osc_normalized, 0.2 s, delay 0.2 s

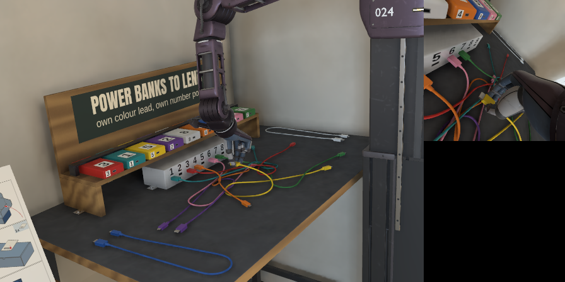R 45 -460 889, 0 0 -100, -100 3 0, 10, tips 13 27 105, 20 50 105, 7 50 105, -9 36 47, -18 35 43. Base. Camera 1058 238 1322, -76 -58 -29, -59 81 -9

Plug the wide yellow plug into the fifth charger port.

[0.001, -0.069, -0.008, -0.006, 0.012, -0.006, 1.00, 0.000, 0.000, 0.000, 0.000, 0.000, 0.000, 0.000, 0.000, 0.000, 0.000, 0.000, 0.000, 0.000, 0.000, 0.000, 0.000, 0.000, 0.000]
